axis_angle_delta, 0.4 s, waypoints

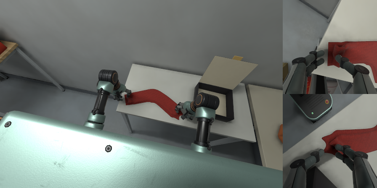R 405 -173 38, 10 16 -98, 54 82 19, 28, tips 0 -23 146, 12 22 147, -12 22 147. L 436 196 37, 8 -18 -98, 40 -90 20, 27, tips 0 23 146, 12 -22 147, -12 -22 147. Base. Head 12 62. Camera 116 14 734, 46 10 -88, 21 -98 0

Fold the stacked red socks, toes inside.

right position: 0.2 0.3 5.1; rotation: -0.78 0.62 0.01 0.3; gripper: 3.5; thumb: 0.0 -0.4 0.0; index: 0.0 0.4 0.0; middle: 0.0 0.4 0.0
left position: 0.1 -0.2 5.1; rotation: 0.99 0.15 -0.01 0.5; gripper: 3.5; thumb: 0.0 0.4 0.0; index: 0.0 -0.4 0.0; middle: 0.0 -0.4 0.0
base: 0.0 0.0 0.0
